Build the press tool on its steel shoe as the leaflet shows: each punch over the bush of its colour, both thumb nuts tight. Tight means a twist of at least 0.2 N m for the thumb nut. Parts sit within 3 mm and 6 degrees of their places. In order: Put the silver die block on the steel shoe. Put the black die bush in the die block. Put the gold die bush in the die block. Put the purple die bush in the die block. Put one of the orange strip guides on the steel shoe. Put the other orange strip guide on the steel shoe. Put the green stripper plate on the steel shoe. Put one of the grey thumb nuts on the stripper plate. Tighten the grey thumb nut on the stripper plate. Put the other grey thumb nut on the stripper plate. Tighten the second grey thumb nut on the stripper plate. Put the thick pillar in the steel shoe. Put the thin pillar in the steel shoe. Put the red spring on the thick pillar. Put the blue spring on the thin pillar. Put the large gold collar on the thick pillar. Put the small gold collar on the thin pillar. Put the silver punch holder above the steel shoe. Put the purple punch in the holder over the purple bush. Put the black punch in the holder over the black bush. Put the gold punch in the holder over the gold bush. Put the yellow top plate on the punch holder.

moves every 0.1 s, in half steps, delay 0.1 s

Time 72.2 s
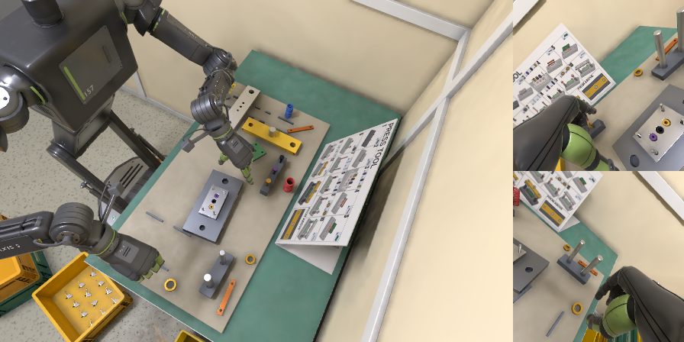C562 R453699293500600500593500464015t515526625i515567625m506543574r490541566l479539560e355655286 L502709362500600500417500556067t515509624i515397625m506456574r490460566l479461560e485690447

hold
hold
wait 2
L512498519500504500500t500486501i500509501
L527498536500510500500t500484501i500512501
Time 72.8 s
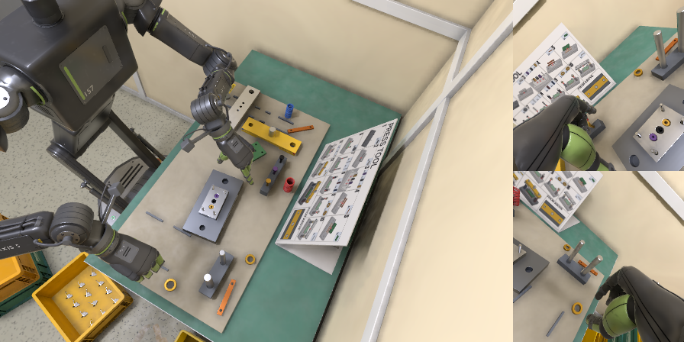C562 R453699293500600500593500464015t515526625i515567625m506543574r490541566l479539560e355655286 L502709362500600500417500556071t515512623i515397624m506456574r490460566l479461560e485690447

L543500555500514500500t500486498i500510500
L554502569500518500500t500490492i500505497
L560502575498520501500t501489484i500508488
L559502574498520501500t501491485i501511482
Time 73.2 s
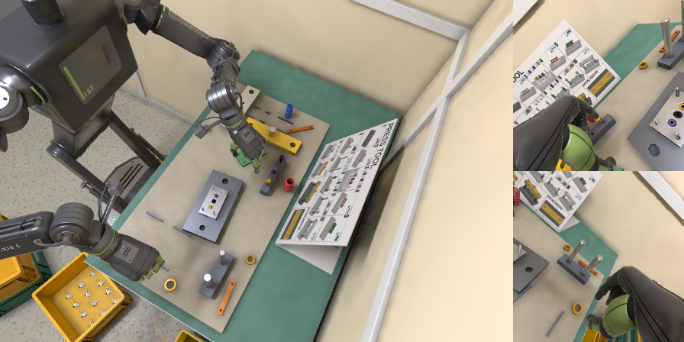C562 R453699293500600500593500464015t515526625i515567625m506543574r490541566l479539560e355655286 L511709372500600501424500564045t515493621i515411625m506456574r490460566l479461560e487689459

L555502571500520500500t500489490i501510485
L553504567500520500500t500489496i501509493
L554506565500520500500t500494499i501510499
L553506563499520498500i501505500
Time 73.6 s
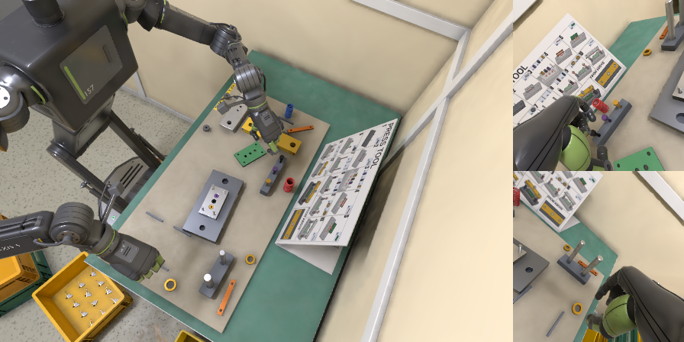C562 R453699293500600500593500464015t515526625i515567625m506543574r490541566l479539560e354655286 L523710387500600500434500576023t516479606i516425608m506456574r490460566l479461560e487687475

L554506560499520498500i500504500
L554506560500520500500i500502500
L553506558500520500500t501497500
L551510558500520500500t500499500i500502500
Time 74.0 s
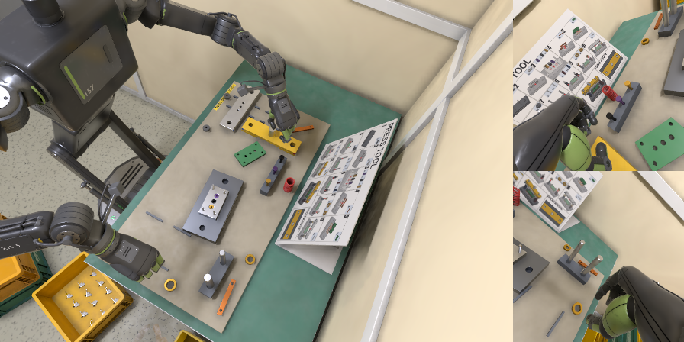C562 R453699293500600500593500464015t515526625i515567625m506543574r490541566l479539560e354655286 L536712400500600500447500585018t516477606i517432608m506456574r490460566l479461560e487683484

L548512557500520500500t501497499i501504498m500500498r500500498l500499498
L546514558500520500500t500500499i500501500m500501500r500501500l500499500
L544520554500518500500t501499500i500499500m500500501r500500501
L544528549500516500500t500500501m500500501r500500501l500500501
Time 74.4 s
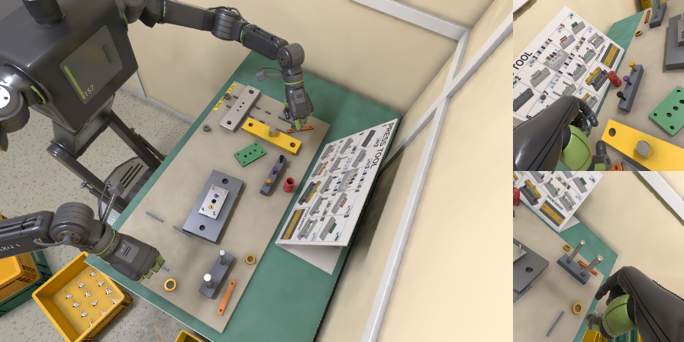C562 R453699293500600500593500464015t515526625i515567625m506543574r490541566l479539560e354655286 L547715413500600500461500592013t517474606i518434607m506456573r490460565l479461559e487681487

L543544546499514498500t500499501
L541554542499512498500
L532548533502510499500
L520532522502508499500
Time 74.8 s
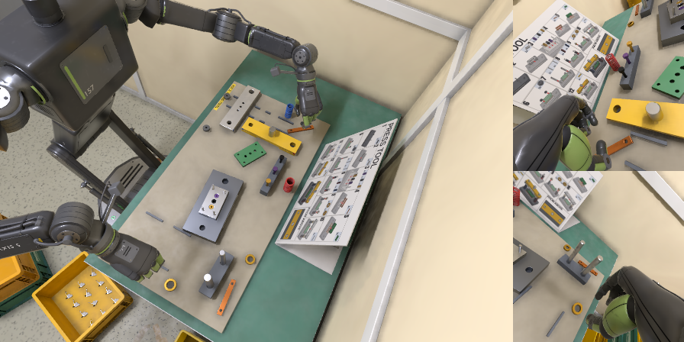C562 R453699293500600500593500464015t515526625i515567625m506543574r490541566l479539560e354655286 L557725423500600499471500596014t517474607i517433607m506456574r490460566l479461560e488681484

L508516512
L500502504499502498500
hold
hold
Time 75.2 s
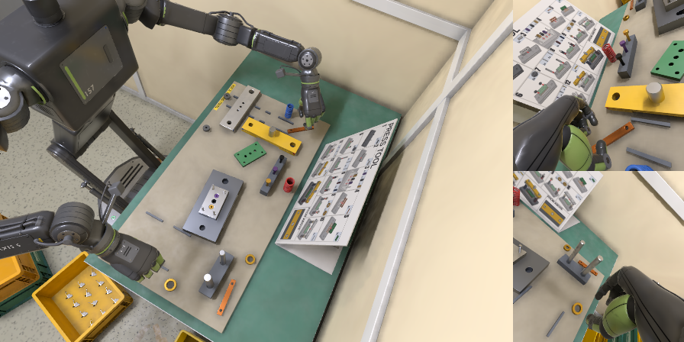C562 R453699293500600500593500464015t515526625i515567625m506543574r490541566l479539560e354655286 L560729425500600500475500597014t517474607i517433607m506456574r490460566l479461560e489681481

hold
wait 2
L497498499
hold
hold
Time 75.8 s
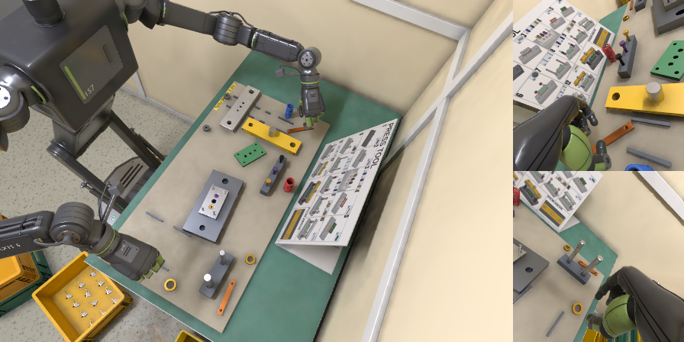C562 R453699293500600500593500464015t515526625i515567625m506543574r490541566l479539560e354655286 L560729425500600500475500597014t517474607i517433607m506456574r490460566l479461560e489681481

hold
L498504501
L500510500
L500514500
L498518501
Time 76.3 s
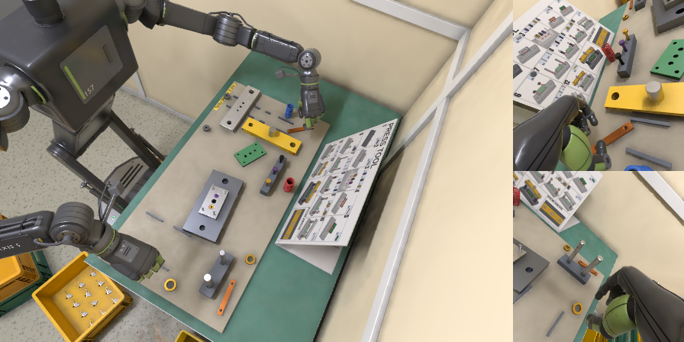C562 R453699293500600500593500464015t515526625i515567625m506543574r490541566l479539560e354655286 L560731425500600500475500597014t517474607i517433607m506456574r490460566l479461560e489682480

L498522501
L498522501
L498520501
L498520501
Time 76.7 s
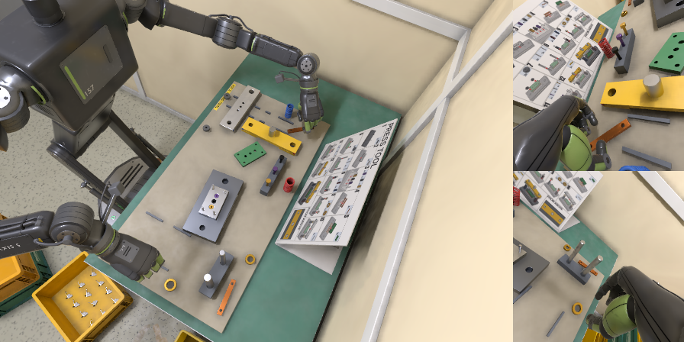C562 R453699293500600500593500464015t515526625i515567625m506543574r490541566l479539560e354655286 L560736425500600500475500597014t517474607i517433607m506456574r490460566l479461560e488683479

L499520503
L499520503
L498516501
L498512501
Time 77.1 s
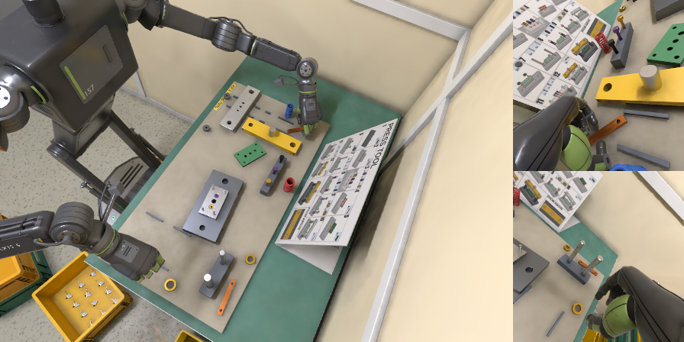C562 R453699293500600500593500464015t515526625i515567625m506543574r490541566l479539560e354655286 L560740425500600500475500597014t517474607i517433607m506456574r490460566l479461560e488685477

hold
hold
hold
hold
L496502502
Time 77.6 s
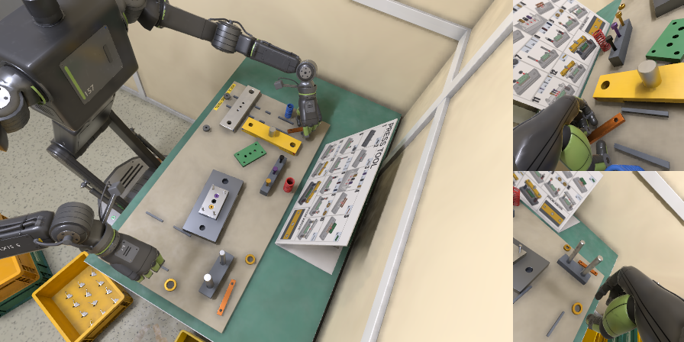C562 R453699293500600500593500464015t515526625i515567625m506543574r490541566l479539560e354655286 L560742425500600500475500597014t517474607i517433607m506456574r490460566l479461560e488685476

hold
L498502501
L498502501i500500501
hold
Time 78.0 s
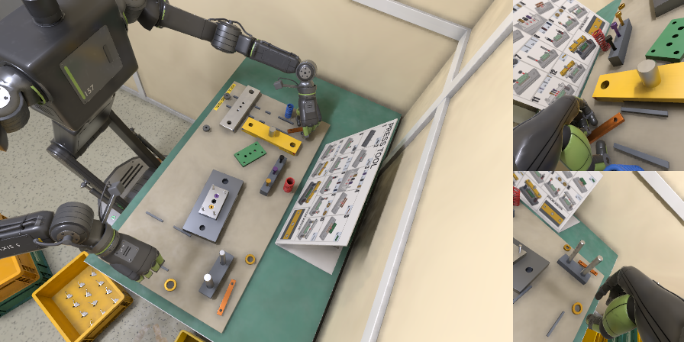C562 R453699293500600500593500464015t515526625i515567625m506543574r490541566l479539560e354655286 L560743425500600500475500597014t517474606i517433607m506456574r490460566l479461560e488685476

hold
Lt500495500i500504501
hold
Li500505500
Lt500498500i500505500
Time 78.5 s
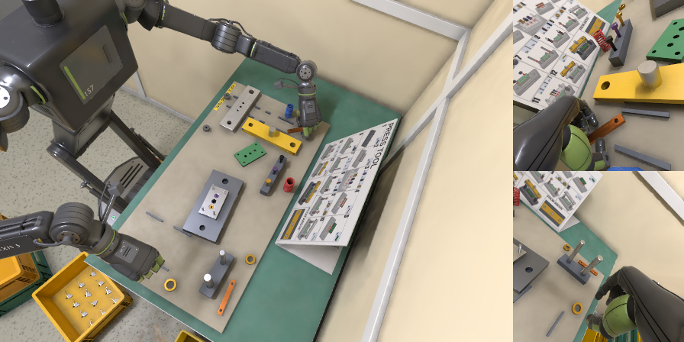C562 R453699293500600500593500463015t515526625i515567625m506543574r490541566l479539560e354655286 L560742425500600499475501597008t517470607i517435608m506456574r490460566l479461560e488685476

Lt500499500i500505500
Lt500504500i500505500
Lt500504500i500505500
L497498504i500505500
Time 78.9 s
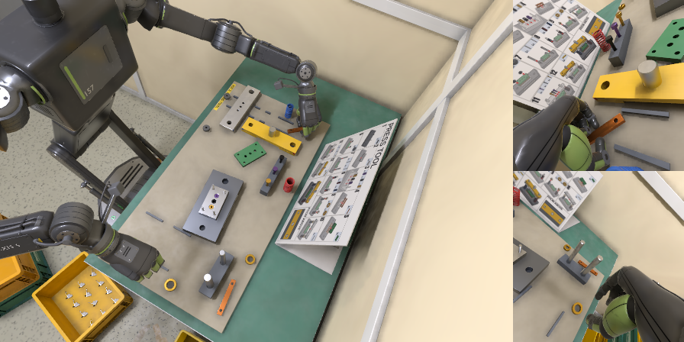C562 R453699293500600500593500464015t515526625i515567625m506543574r490541566l479539560e354655286 L560742425500600499475501597006t517470606i518440608m506456574r490460566l479461560e488685476

L496490504t501500500i500501500
L496484506t500497499i500501499m500500499r500500499l500500499
L499480503t501495498i501502497m500500497r500500497l501500497
L498482501m500500497
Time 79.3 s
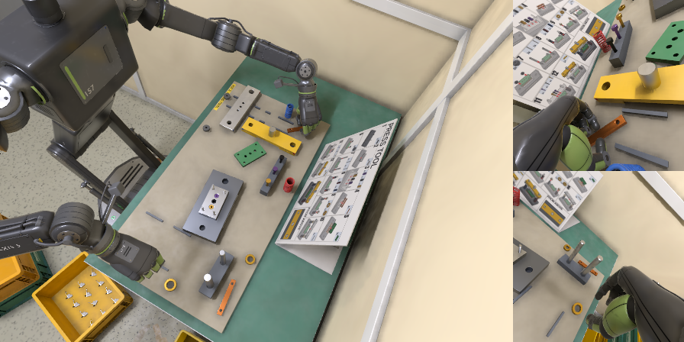C562 R453699293500600500593500464015t515526625i515567625m506543574r490541566l479539560e354655286 L560741426500600500475500597005t518470606i518443607m506456573r490460565l478461559e488685477

Lt500496499i500503499m500500497r500500497l501500497
Lm500500497r500500497l500500498
Lt500497502i500502503m500500504r500500503l500500503
Lt500497502i500502502
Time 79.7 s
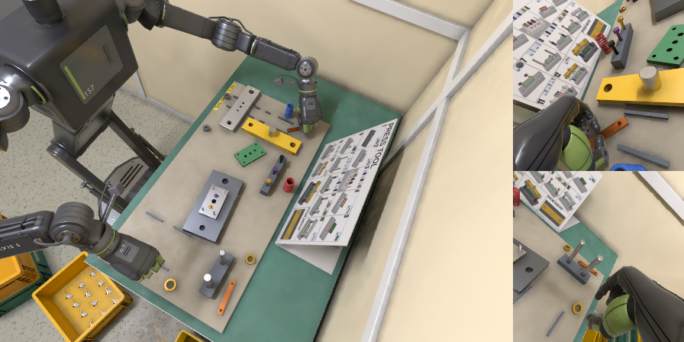C562 R453699293500600500593500464015t515526625i515567625m506543574r490541566l479539560e354655286 L560739425500600500475500597000t518465605i519446606m506456569r490460562l479460556e488684478

Lt499496501i500503501m500500504
Lt500499500i500501500l500500501
Lt499511500i498486500
L497498499t500511500i498485500
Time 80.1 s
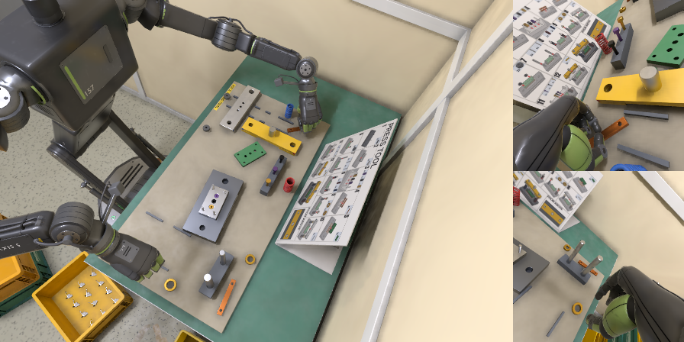C562 R453699293500600500593500464015t515526625i515567625m506543574r490541566l479539560e354655286 L560739425500600500475500597000t518463606i519447608m506457574r490460566l479461559e488684478

hold
hold
hold
L498500501
L498502501
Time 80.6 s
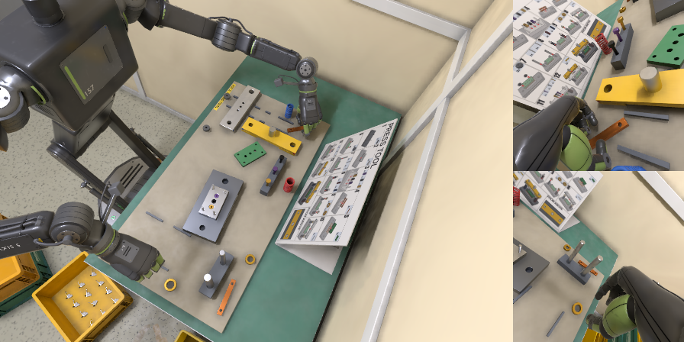C562 R453699293500600500593500464015t515526625i515567625m506543574r490541566l479539560e354655286 L560739425500600500475500597013t517473606i517433608m506457574r490460566l479461559e488685478

L498504501
L498506501
L498506501
L499506503
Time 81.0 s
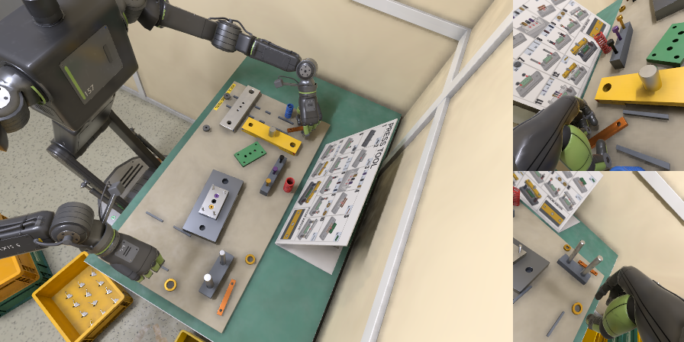C562 R453699293500600500593500464015t515526625i515567625m506543574r490541566l479539560e354655286 L560741425500600500475500597013t517473606i517433608m506457574r490460566l479461559e488685477

L497506504
hold
hold
hold
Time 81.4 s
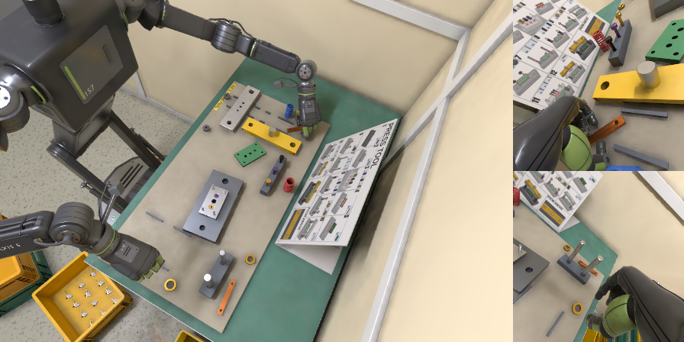C562 R453699293500600500593500464015t515526625i515567625m506543574r490541566l479539560e354655286 L560742425500600500475500597013t517473606i517433608m506457574r490460566l479461559e488685477

hold
Lt500495500i501505500
hold
L498498501i501505500
Lt500503500i500505500
Li500505500
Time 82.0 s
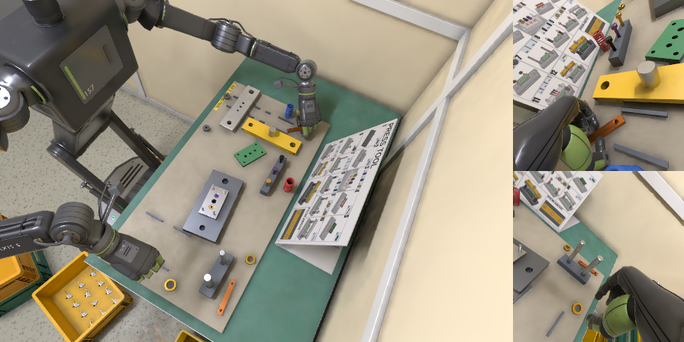C562 R453699293500600500593500464015t515526625i515567625m506543574r490541566l479539560e354655286 L560742425500600500475500597006t518469606i518438608m506457574r490460566l479461559e488685477

Li501505500
Li501505500
Li500503500
Lt500497499i500502498m500500499
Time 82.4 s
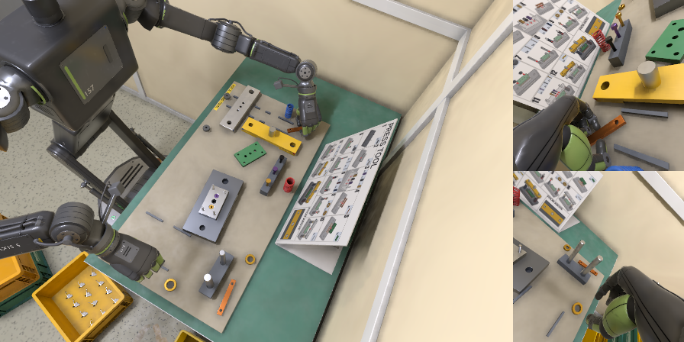C562 R453699293500600500593500464015t515526625i515567625m506543574r490541566l479539560e354655286 L560742425500600500475500597007t517472606i519443608m506457574r490460566l479461559e488685476

Lt501494498i501504497m500500497r500500498l500500498
Lt501491497i502507495r500500497
Lm500500497r500500497l501500497
Lt500492496i501511494m500500497r500500497
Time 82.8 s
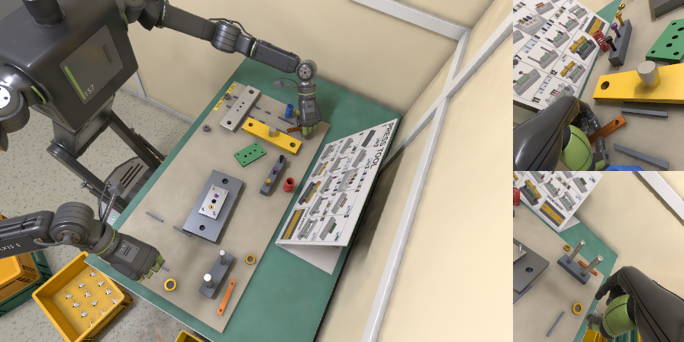C562 R453699293500600500593500464015t515526625i515567625m506543574r490541566l479539560e354655286 L560742425500600500475500597003t518469606i519444608m506457572r490460564l479461558e488685477

Lm500500497r500500497l501500498
Li502511494m500500497r500500497l500500498
Lm500500497r500500497l500500498
hold
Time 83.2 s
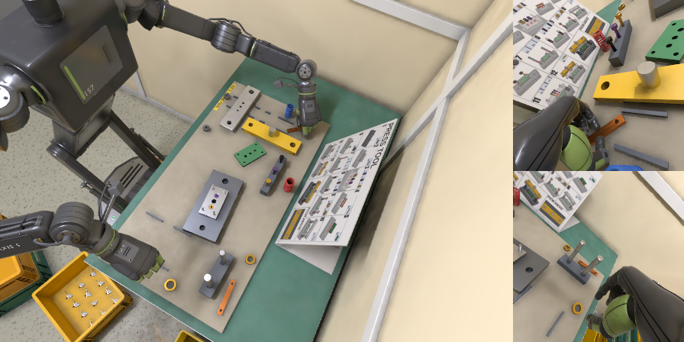C562 R453699293500600500593500464015t515526625i515567625m506543574r490541566l479539560e354655286 L560742425500600500475500597002t518468607i519443609m507456568r490460561l479461555e488685477

Lm500500497r500499497l500499498
hold
hold
L496496502m500499498r500499499l500499499e504492503
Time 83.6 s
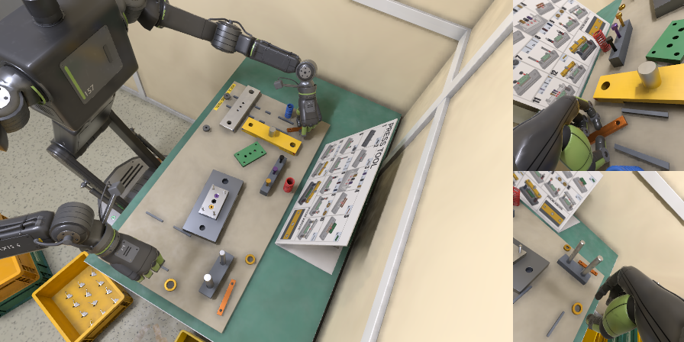C562 R453699293500600500593500464015t515526625i515567625m506543574r490541566l479539560e354655286 L560742425500600500475500597002t518467607i522443609m507456565r490459557l479460553e488685476

L496494502
L498490501
L499488498m500499500r499499499l500499499
L500486500
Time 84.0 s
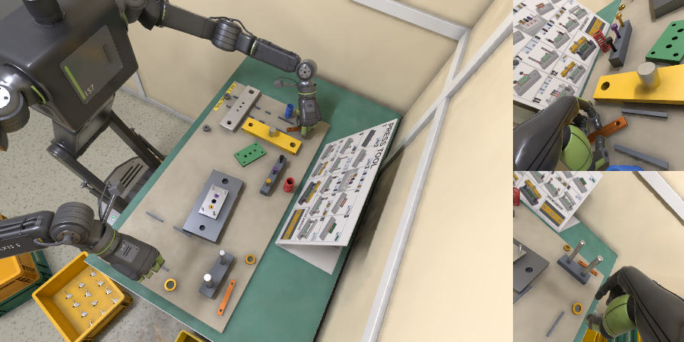C562 R453699293500600500593500464015t515526625i515567625m506543574r490541566l479539560e354655286 L560741425500600500475500597002t518467607i522443609m507455563r490459557l478459552e488684478

L498488501
L498490501
L498492501
hold
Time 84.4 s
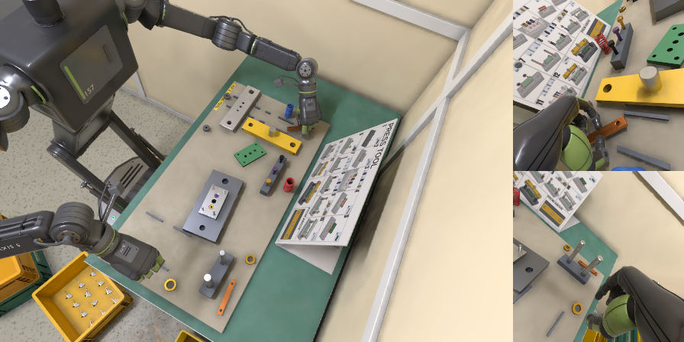C562 R453699293500600500593500464015t515526625i515567625m506543574r490541566l479539560e354655286 L560740425500600500475500597003t518467607i522443609m506455563r490458556l478458551e488684478

hold
L498496501
Lt501494496r500499500
hold
hold
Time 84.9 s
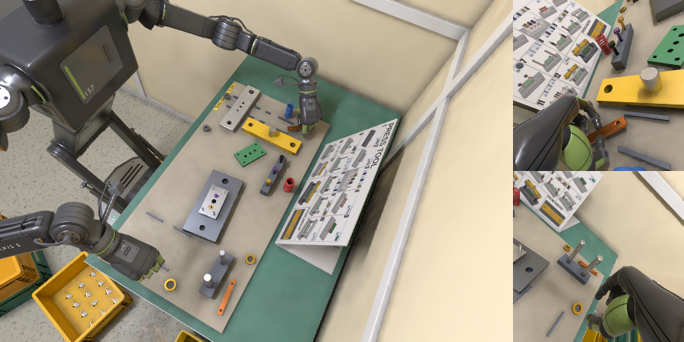C562 R453699293500600500593500464015t515526625i515567625m506543574r490541566l479539560e354655286 L560739425500600500475500597003t518467607i522443609m506455563r490458556l478458551e488684478

L500482500
L504464498
L503446496
L502440495
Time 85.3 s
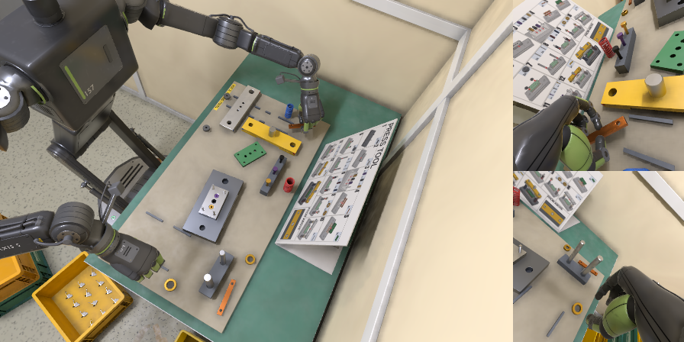C562 R453699293500600500593500464015t515526625i515567625m506543574r490541566l479539560e354655286 L561734424500600500475500597003t518467607i522443609m506455563r490457556l478458551e489682478

L498444492
L493454490501498502500t501494496i499512492
L483462488501492502500
L474468484500486500500
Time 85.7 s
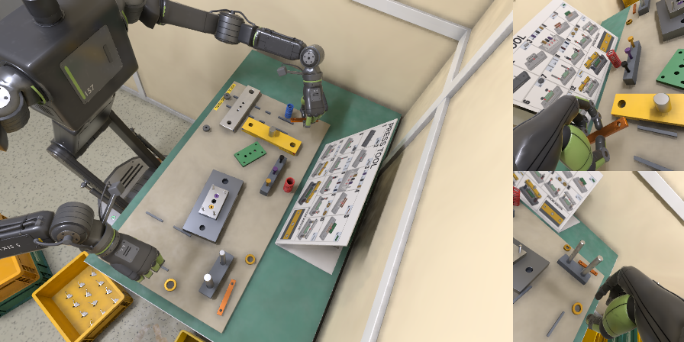C562 R453699293500600500593500464015t515526625i515567625m506543574r490541566l479539560e354655286 L560723422500600500473500596003t519467607i524444609m506455563r490457556l478458551e490679479

L460474477500484500500
L448476472500484500500t503493495i496512492
L440480469500484500500
L439484467498482501500
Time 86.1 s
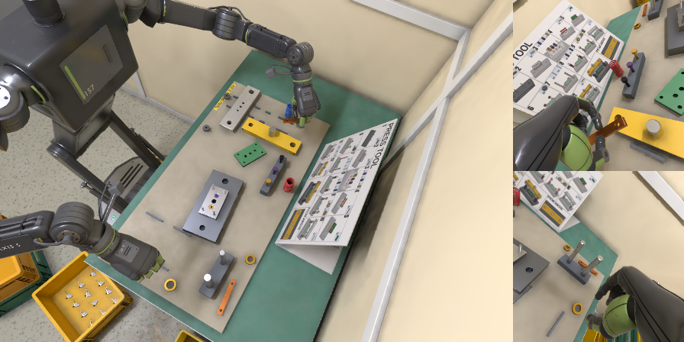C562 R453699293500600500593500464015t515526625i515567625m506543574r490541566l479539560e354655286 L551718417500600501462499592003t519467607i519443609m506455563r490457556l478458551e487680486

L442488464498484501500i502510495
L448492463500484500500
L455494462500482500500
L458496460498482501500t499492495i502510494e502506490
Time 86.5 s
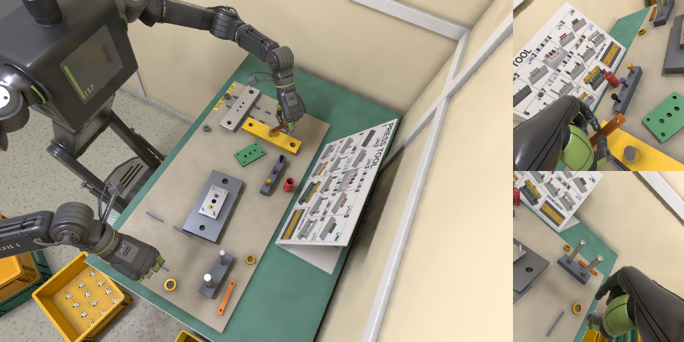C562 R453699293500600500593500464015t515526625i515567625m506543574r490541566l479539560e354655286 L539716409500600500450500587003t521468608i518444609m507455563r490457556l478458551e485683490

L460496460498484501500
L462494459500484500500
L462494459500482500500
L459496458500482500500
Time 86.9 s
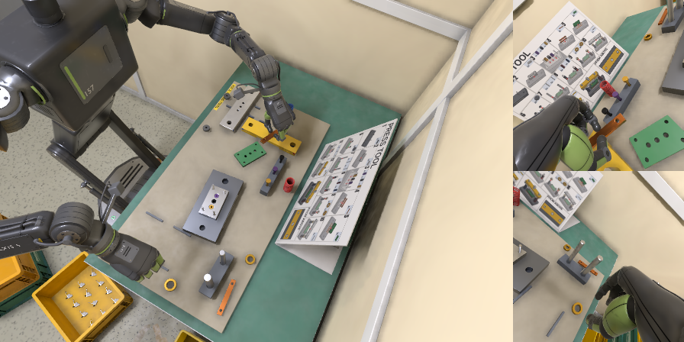C562 R453699293500600500593500464015t515526625i515567625m506543574r490541566l479539560e354655286 L531716399500600500439500579003t521468608i518444609m507455563r490457556l478458551e485685487

L459496458500482500500
L459496458500482500500
L461496457500482500500
L463496456500484500500
